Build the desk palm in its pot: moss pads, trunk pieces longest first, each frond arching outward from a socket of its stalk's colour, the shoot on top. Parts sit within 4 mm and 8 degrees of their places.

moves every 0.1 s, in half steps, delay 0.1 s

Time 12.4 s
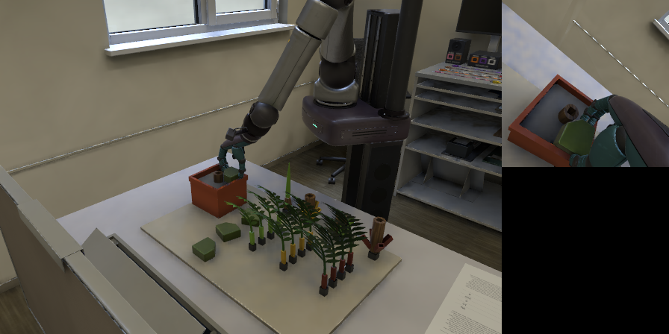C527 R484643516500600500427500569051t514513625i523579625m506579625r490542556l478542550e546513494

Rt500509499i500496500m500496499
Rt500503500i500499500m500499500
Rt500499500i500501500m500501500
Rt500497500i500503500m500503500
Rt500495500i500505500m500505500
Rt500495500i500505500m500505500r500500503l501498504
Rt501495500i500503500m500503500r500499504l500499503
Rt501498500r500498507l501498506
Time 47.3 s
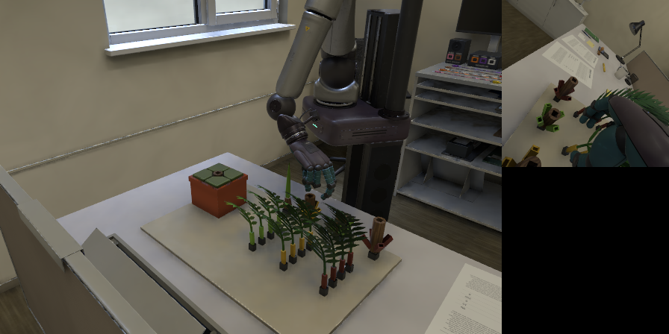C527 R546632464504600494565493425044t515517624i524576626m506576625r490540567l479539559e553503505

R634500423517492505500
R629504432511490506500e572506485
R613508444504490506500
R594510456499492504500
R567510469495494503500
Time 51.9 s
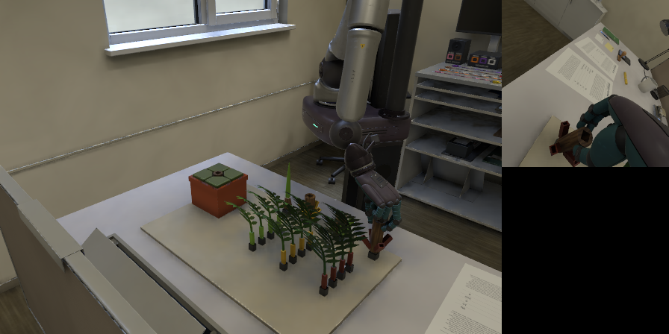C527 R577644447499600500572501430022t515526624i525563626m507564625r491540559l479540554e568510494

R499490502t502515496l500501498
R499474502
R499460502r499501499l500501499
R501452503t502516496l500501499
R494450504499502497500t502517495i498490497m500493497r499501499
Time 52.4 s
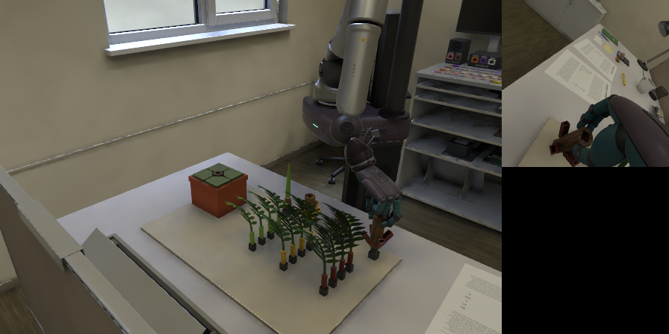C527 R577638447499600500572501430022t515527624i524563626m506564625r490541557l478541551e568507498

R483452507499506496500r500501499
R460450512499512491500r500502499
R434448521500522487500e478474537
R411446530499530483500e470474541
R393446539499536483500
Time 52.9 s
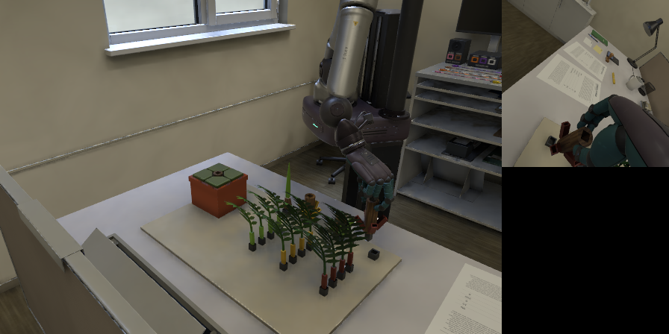C527 R568628450506600499563496423022t515527624i524563626m506564625r490543556l478542551e565500506

R382450548500542485500
R374454558504546489500
R376462567506546494500
R381468571509546499500
R386474573510544501500
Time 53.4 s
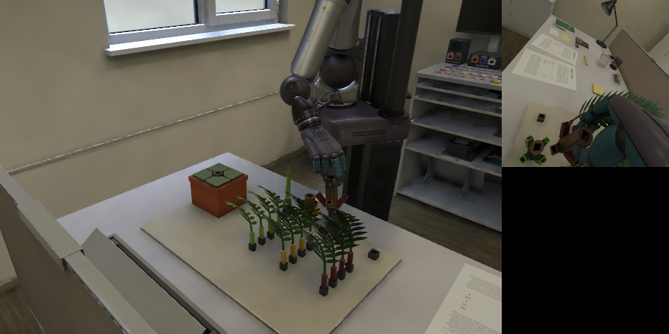C527 R544619460513599498538493408022t515527624i524563626m506564625r490543556l478542551e559496515

R392478575511544504500
R394482575511544506500
R395482578510544507500
R395484580510544507500
R392484581508546507500e496494518
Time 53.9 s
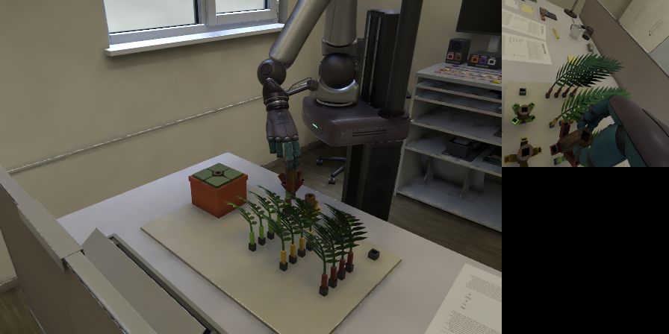C527 R519615478510599502503501400022t515527624i524563626m506564625r490543556l478542551e556492526

R389484584508548507500
R383484589508552507500
R380482594510554507500
R377484597510554507500
R381486596508554507500
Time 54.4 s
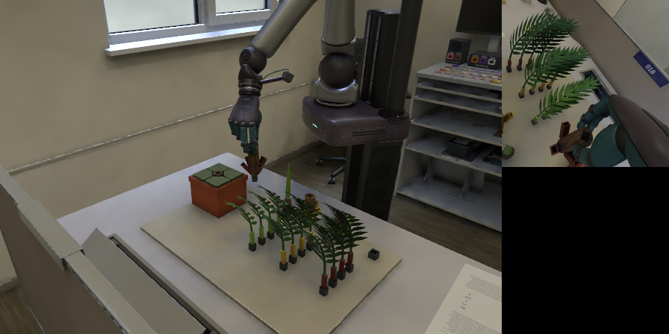C527 R494611496507600505466507406022t515527624i524563626m506564625r490543556l478542551e553492527

R386492594506554508500
R402500584503550509500
R421510571497546510500
R446518550493536508500
R469522532492526506500
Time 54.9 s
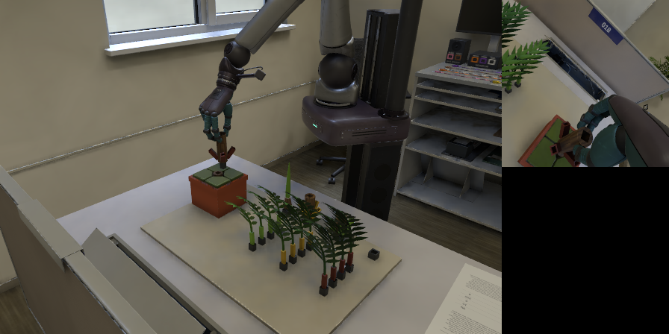C527 R473612512503600504435505424022t515527624i524563626m506564625r490543556l478542551e546494524

R486518517492516504500
R498510508
hold
R504500501499500502500
hold
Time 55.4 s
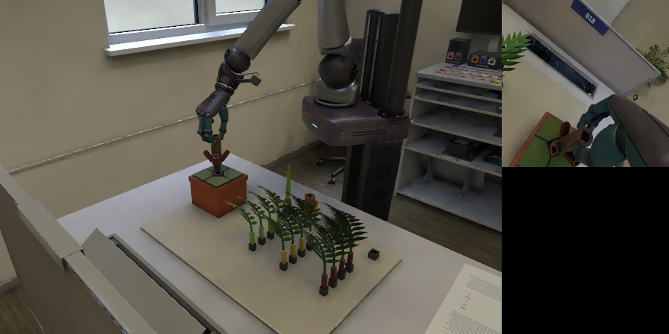C527 R472615514501600500430501429022t515527624i524563626m506564625r490543556l478542551e543495523

hold
R501498503i498489496m500494498
hold
hold
hold
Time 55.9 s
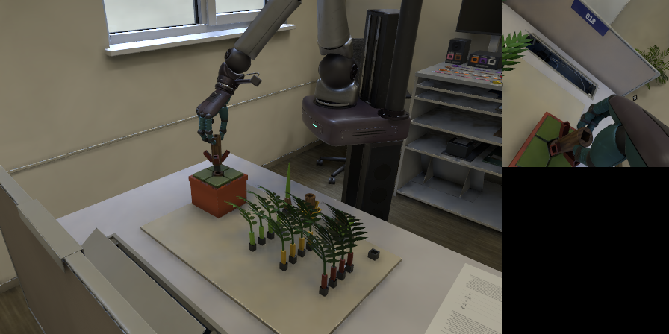C527 R472615514501600500430501429022t515527624i524563625m506564625r490543556l478542551e543495523

R503498503
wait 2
R504498501
R506498502499498502500
R508500501
R506504502
R504508501500498500500
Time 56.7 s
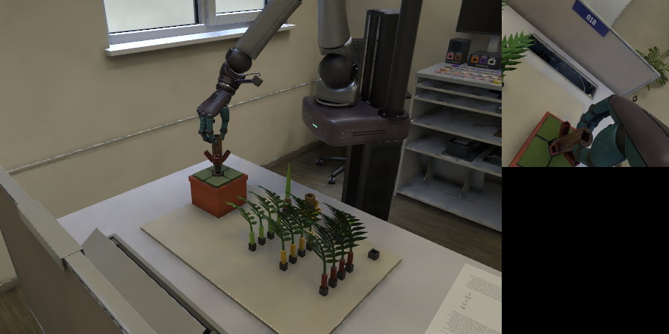C527 R472615514500600500430500428022t515527624i524563625m506564625r490543556l478542551e543495524

R501512503
R501512503
R501512503
R501510503
R503510503
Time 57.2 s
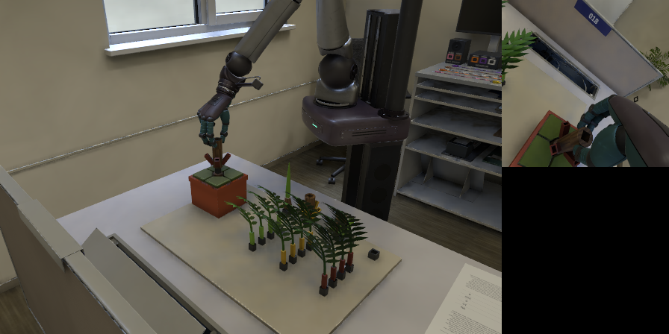C527 R472617514500600500431501428022t515527624i524563625m506564625r490543556l478542551e541496522

R503510503
R503512503
R501512503
R502510501
R502510501
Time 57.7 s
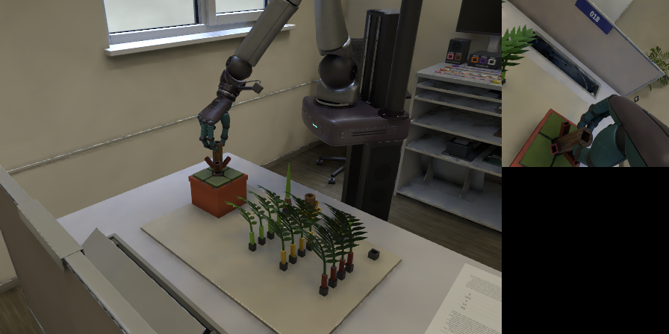C527 R472620514500600500431500428022t515527624i524563625m506564625r490543556l478542551e538498520

R501510503
R501510503
hold
hold
hold
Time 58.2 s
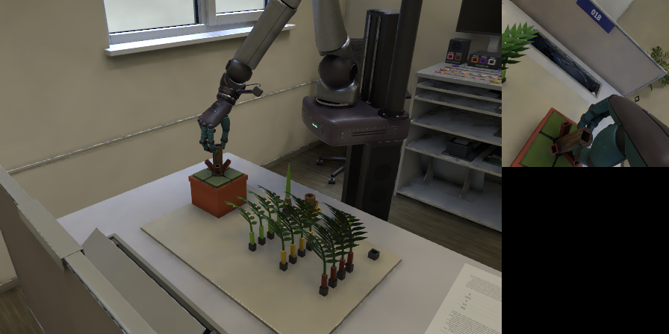C527 R472622514500600500431500428022t515527624i524563625m506564625r490543556l478542551e537499519

Rt502513497i499492498m500496499
Rt501504499i500497499m500498499
Rt500499500i500501500m500501500
Rt500497500i500503500m500503500
Rt500495500i499505500m500505500
Rt500492500i500511500m500510500r500498503l500498504
Rt500495500i500509500m500508500r500497504l500499503
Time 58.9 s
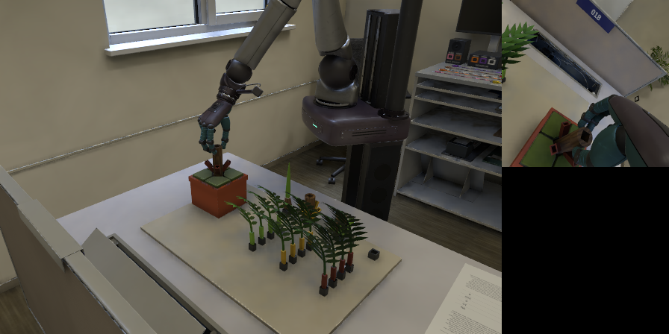C527 R472622514500600500431501428034t515521624i524569626m506570625r490543557l478541552e537499519

Rt500498500i500505500m500505500r500499505l501498506
Rr500499503l501499504
Rl500500503
R501496503r500500502l500500502
R501482503r500500502l500500502
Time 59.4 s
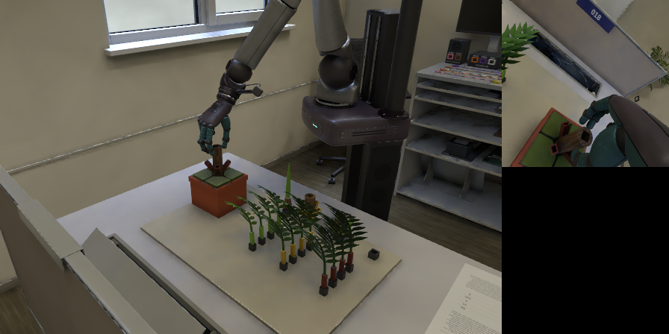C527 R472622514501600500431501428041t515519624i524574626m506575625r490540562l478540558e537499519

R503468503t500498500i500502500m500502500r500500502
R507464498500496500500r500500502
R513470492500490500500t500499500r500500502
R524482478499480502500r500500502
R536488465501468503500
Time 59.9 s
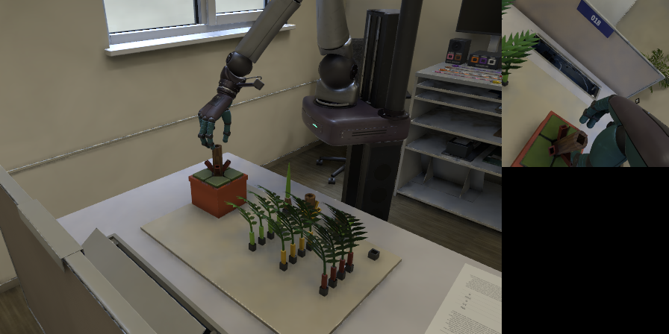C527 R474617512500600500435500424044t515517624i524576626m506576625r490540565l478539559e542496523

R558496451502452501500e521494500
R576502440504440501500
R595510434504430499500
R606516431504424499500
R616522432505422497500
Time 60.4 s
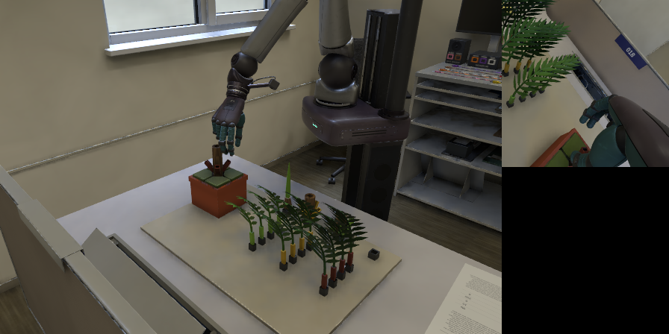C527 R487617501499600503467502406044t515517624i524576626m506577625r490540566l478539559e546495523

R622526434505422497500
R623530437503422497500
R624532441503420497500
R625536452501420496500
R624542462501422496500
